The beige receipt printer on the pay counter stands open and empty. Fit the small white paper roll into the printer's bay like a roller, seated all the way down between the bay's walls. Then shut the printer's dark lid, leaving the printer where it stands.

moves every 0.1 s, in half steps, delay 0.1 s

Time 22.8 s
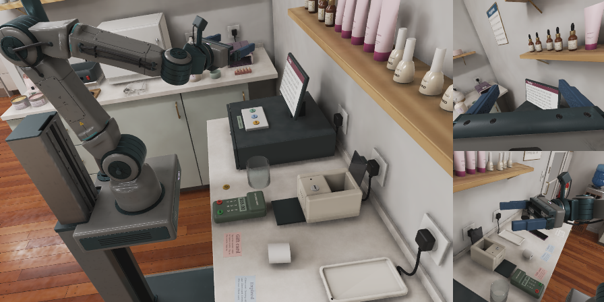C535 R499570480562507578577513438110e379541438

hold
R501510492494498502500
R504528478486496505500
R509546463477494508500
R511562453469492510497
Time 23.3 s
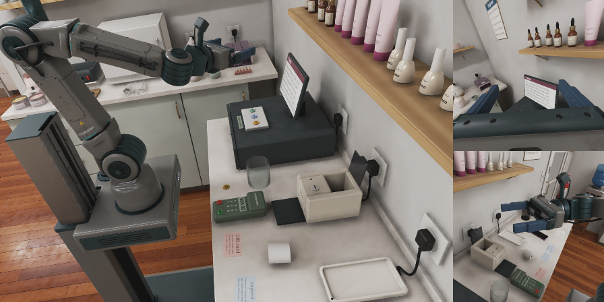C535 R500575476560515579578510438110e381540438

R510568447463490511500
R510570443463490513500
R510570443463490513500
R510572443463490513500
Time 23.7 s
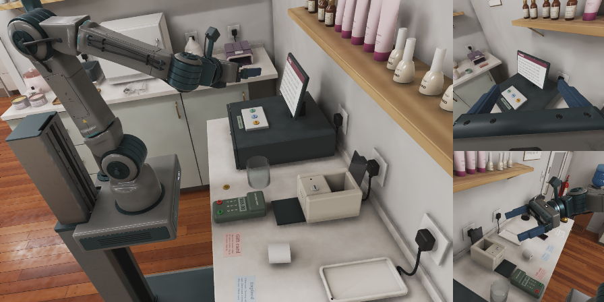C535 R502587466553537576581503442107e387539439

R510570443463488511500
R510570441463490511497
R510570441461490513500
R508568440461490513500
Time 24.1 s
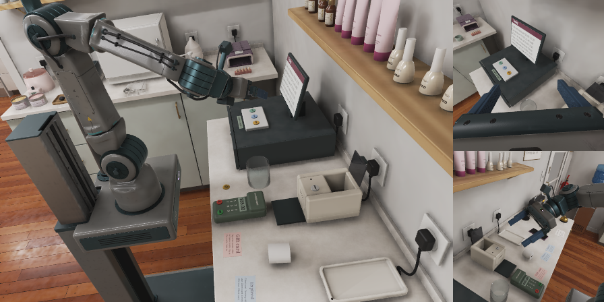C535 R504601454544559567585495448104e398537439

R508568440463490513500
R510568439463490511500
R510568439463490511500
R508566438461490511497
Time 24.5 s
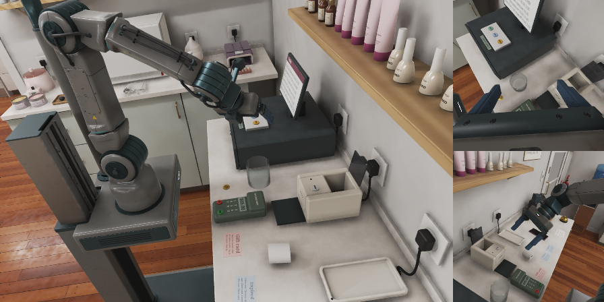C535 R505615442533579552590491457104e407537438

R508566436461490513500
R510566437463490513500
R510566437463490511500
R508566436463490511500
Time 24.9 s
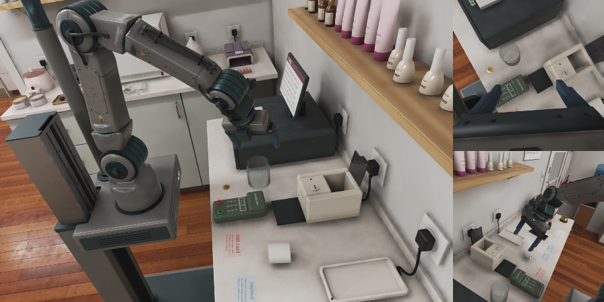C535 R507629429522592532593489466101e418537436

R508564438461490511500
R508564436461490511497
R510562437461490511500
R508560436463490511500
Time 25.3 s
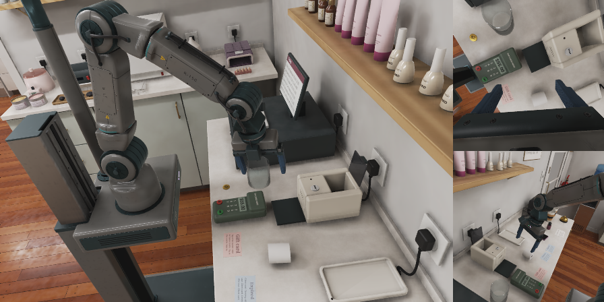C535 R509642416513599508596489476098e428539435

R510560437463490511500
R511562435463490511500
R510560437461490511500
R510558437461490511497
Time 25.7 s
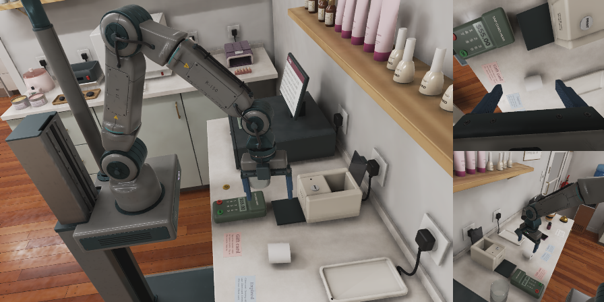C535 R511654403505598483599492486098e441543436

R510556437461490511500
R510556439463492511500
R508546448469492510500
R505532464477494506500
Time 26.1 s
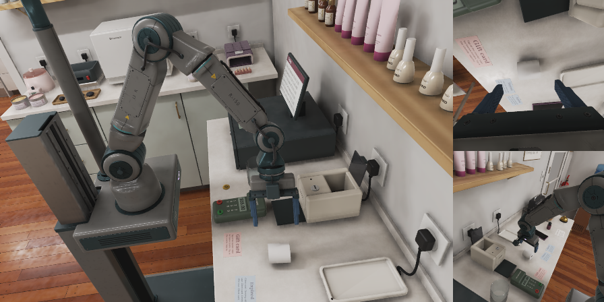C535 R513666390499591459600498493095e455550440

R501516480488496503500
hold
R500500498498500500500
hold
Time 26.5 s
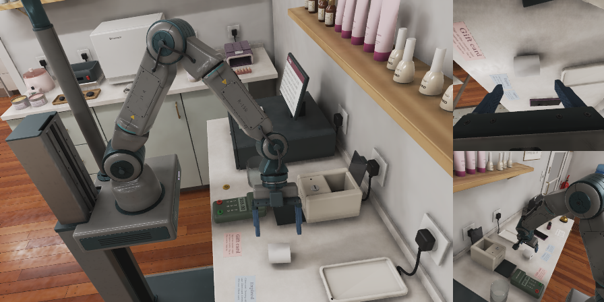C535 R514669387498588452600500496095e462554444

hold
R497520486500502500481
R496540476500504500477
R498550478
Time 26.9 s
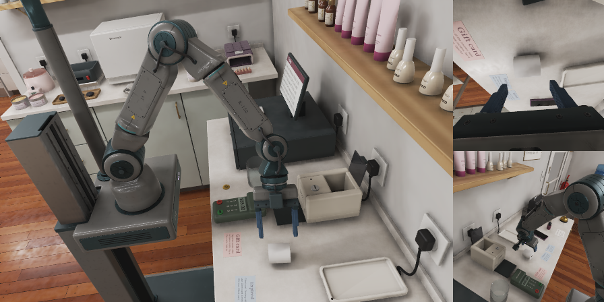C535 R513673384497587451600500495072e465556443

R501542492
R498526500
R500514500
hold
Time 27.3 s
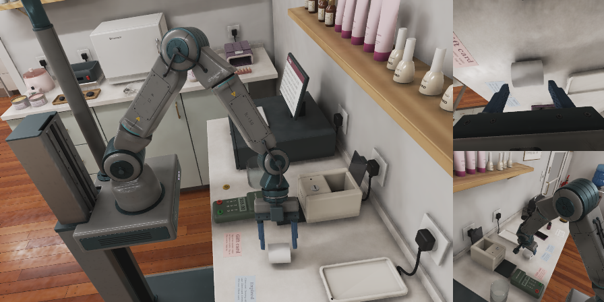C535 R513679383497587451600500494072e469560443

R500502500
hold
R500500500500500500477
hold
R500500500
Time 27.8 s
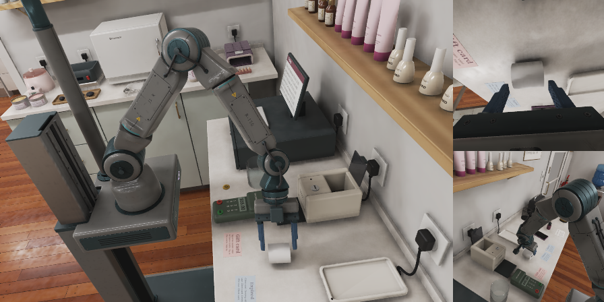C535 R513679383497587451600500494060e470560443

hold
hold
R500500500500500500492
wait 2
R510478507500490500500
R519454515500478500500
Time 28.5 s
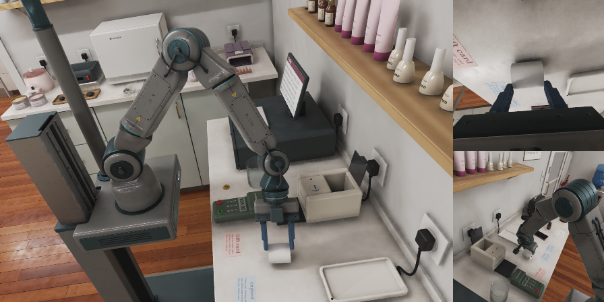C535 R513679383497587451600500495056e470560443

R528432524500468500500
R532422528500462500500
R538422529500460498500
R538428529498460498500
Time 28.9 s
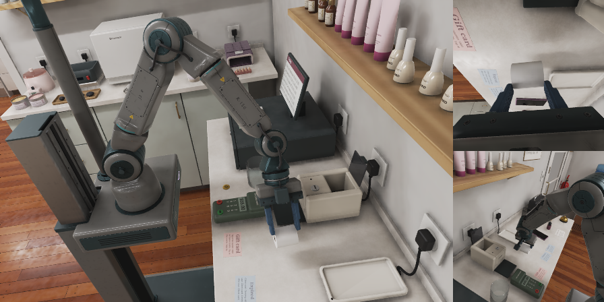C535 R520663389511587452598499521056e457551443

R538440529498460498500
R538450533500460500500
R538460531500460500500
R538468533500460498500
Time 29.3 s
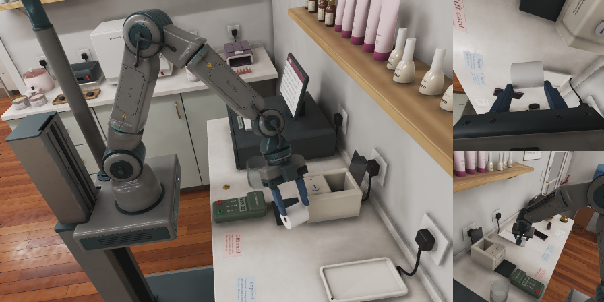C535 R528653395524587457588499548056e449546441

R538476533498460498500
R538480535498460498500
R538486535500460498500
R538490535500460498500
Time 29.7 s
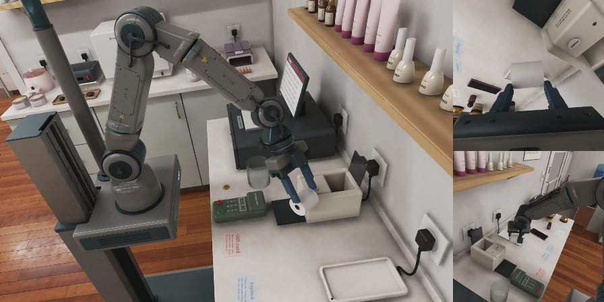C535 R536648402537586465571499570056e446545439

R536494533500460498500
R536494535500460500500
R538496535500462500500
R538498537500460498500
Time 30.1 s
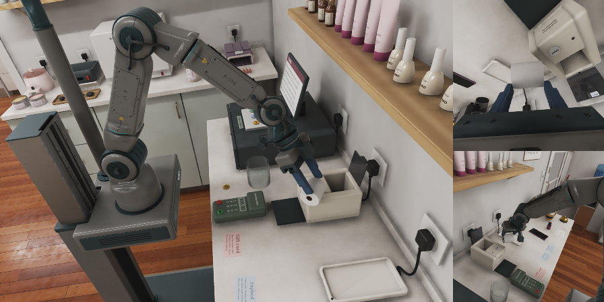C535 R542647408544586474552499586056e446545436

R538500537500460498500
R536498537500460498500
R537498539500460498500
R541500543498460498500
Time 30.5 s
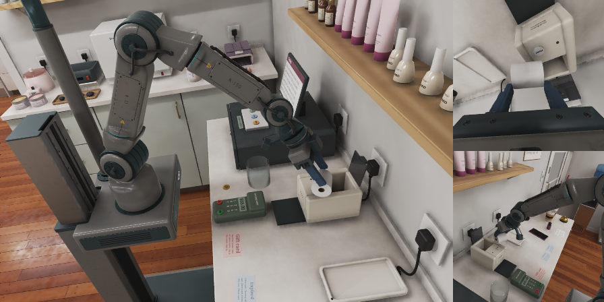C535 R550647415550585487526499596056e448546430

R547502547498460498500
R550506552500462498500
R547508547500468498500e535528458
R539508539500476500500e532526470
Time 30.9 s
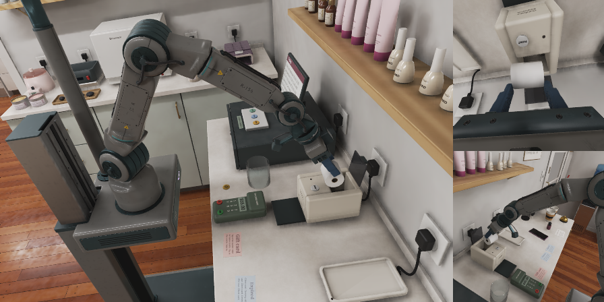C535 R559648425553585500499500600056e453550423

R522504524500486500500
R509500511
R500498502
hold
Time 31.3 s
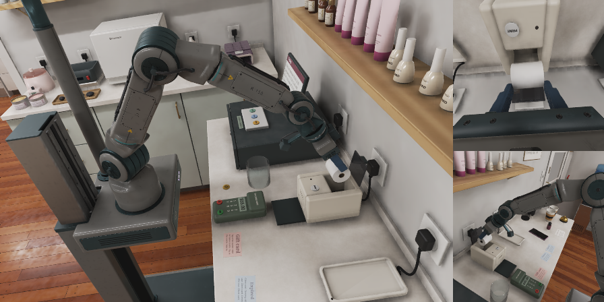C535 R564649429553585505491500600056e458554419

hold
R508512497500502500500
R514526495500504500500
R512538497
R506540498
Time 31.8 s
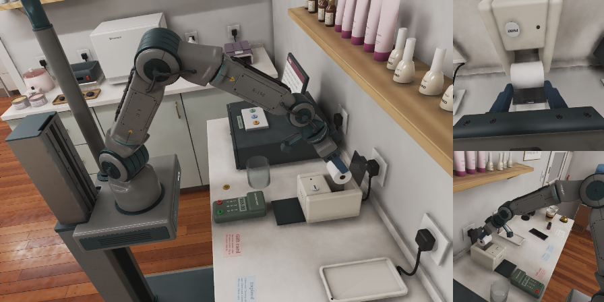C535 R565651429553585504492500600056e460555419

R498542500
R500542500
R500540500
R500534500
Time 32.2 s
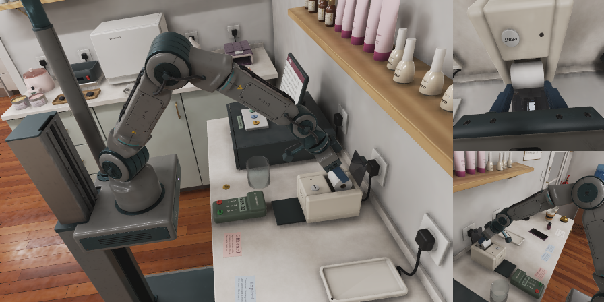C535 R566661429553585504493500600056e465559420

R498522500
R498514498500500500510
R500506500500500500508
hold
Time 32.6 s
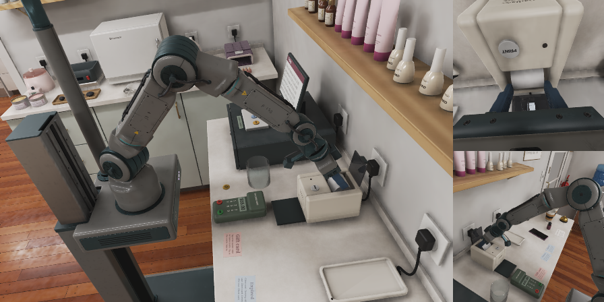C535 R566665429553585504493500600061e467560420

hold
hold
hold
R504474500502500496496
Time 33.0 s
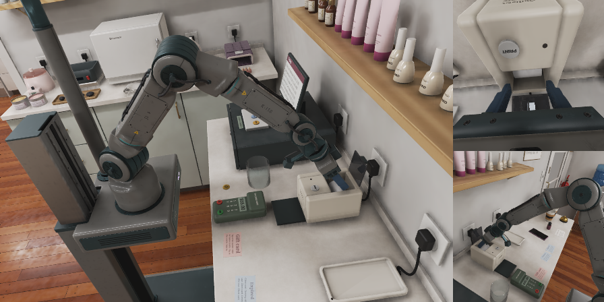C535 R566665429553585504493500600064e467560421

R508442501503500492491
R510412501501500490500
R514408501501500490497
R532418502501500490500
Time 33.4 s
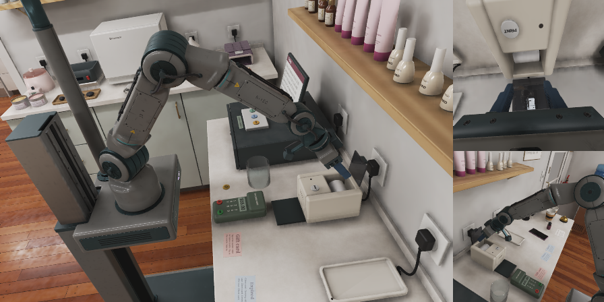C535 R568650429558581504493500600052e460555420

R550434504501500492500
R566462505500500494500
R574486507
R562510504
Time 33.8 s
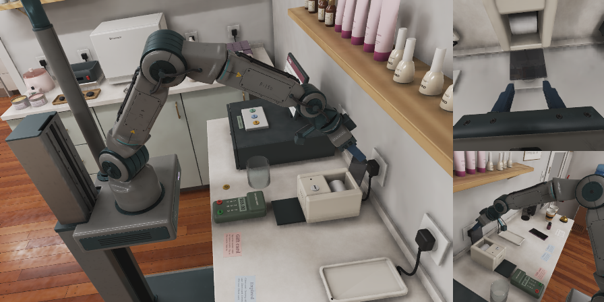C535 R577641429561579505493500600052e462556420

R544520503
R520530501
R504534500
R480528499
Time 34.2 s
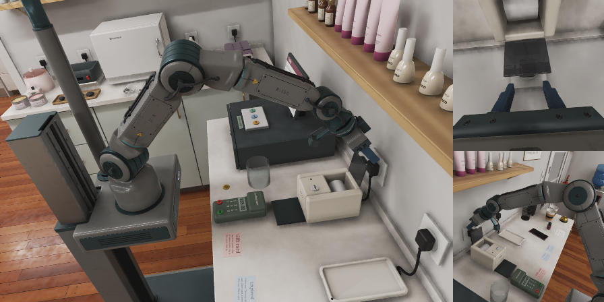C535 R585646430561579505493500600052e470562420

R460516497
R444506494500500502500
R438508496500500506500
R440516496499500508500
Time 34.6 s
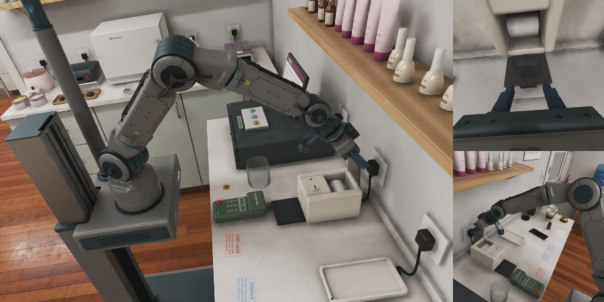C535 R576649429560580505493500600052e465558420

R444524496499500508500
R450532496499500508500
R460538497499500508500
R472538498500500506500
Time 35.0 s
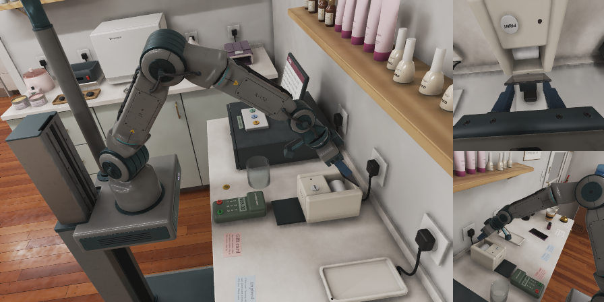C535 R566655429556582504493500600052e461556420

R480536499500500506500
R488530499
R492526499500500504500
R496524500
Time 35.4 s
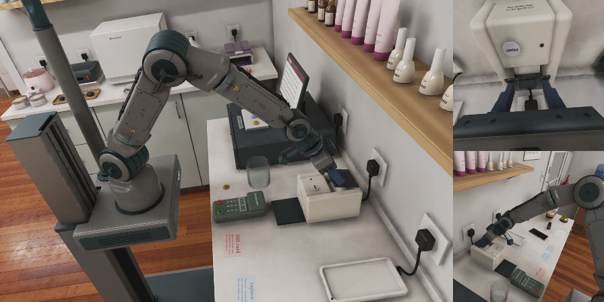C535 R563662428554584504493500600052e463557421

R496522500500500502500
R498516500
hold
hold
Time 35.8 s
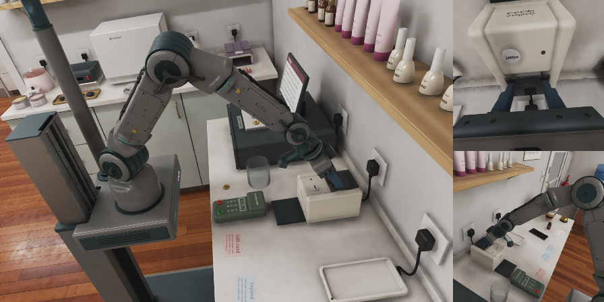C535 R562663428554584504493500600052e464558421

R496480500500500502507
R490448499500500502540
R472416498502500500539
R452410495502500500525
R450424494
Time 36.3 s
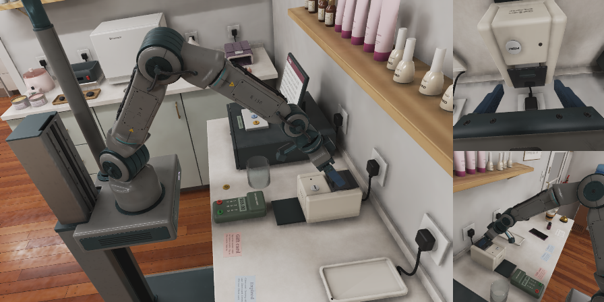C535 R558652428553584504493500600107e454551420

R462444497
R478472500
R492490499
hold
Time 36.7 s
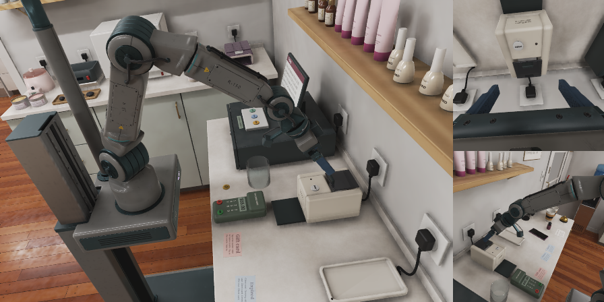C535 R552643428553584504493500600110e446547421

hold
hold
hold
hold
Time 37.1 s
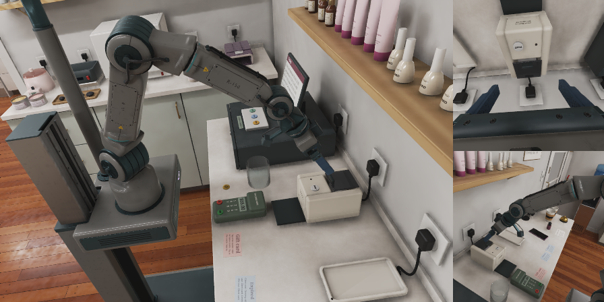C535 R552643428553585504493499600110e446547420

hold
hold
hold
hold
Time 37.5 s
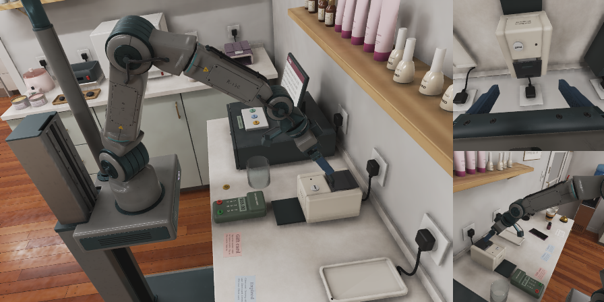C535 R552643428553585504493499600110e446547420

hold
hold
hold
hold
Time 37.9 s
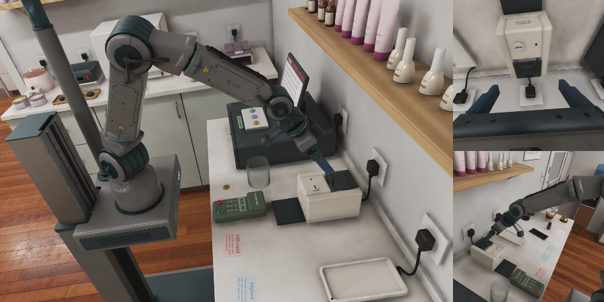C535 R552643428553585504493499600110e446547420

done
